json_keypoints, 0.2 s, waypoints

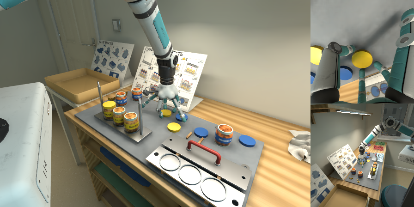R 591 296 847, 0 0 -100, 90 44 0, 67, tips 0 -41 146, 112 -37 129, 25 33 147, -25 33 147, -112 -36 129. Base. Camera 227 -247 1252, 43 76 -48, 87 -49 -1
{"arm": {"points": [590.7, 296.4, 966.9, 552.4, 277.1, 846.8, 630.2, 315.3, 847.1], "thumb": [0.0, -41.4, 146.5], "index": [112.4, -36.7, 129.2], "middle": [24.6, 33.4, 146.7], "ring": [-24.8, 32.9, 146.8], "little": [-112.4, -36.3, 129.4]}, "base": [0.0, 0.0, 0.000]}

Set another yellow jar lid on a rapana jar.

{"arm": {"points": [590.8, 295.2, 965.8, 565.5, 283.2, 845.7, 616.5, 308.7, 846.0], "thumb": [0.0, -25.9, 146.5], "index": [112.2, -36.4, 129.1], "middle": [15.6, 21.2, 146.6], "ring": [-14.7, 19.8, 146.5], "little": [-112.4, -36.2, 129.5]}, "base": [-0.2, 0.3, 0.000]}
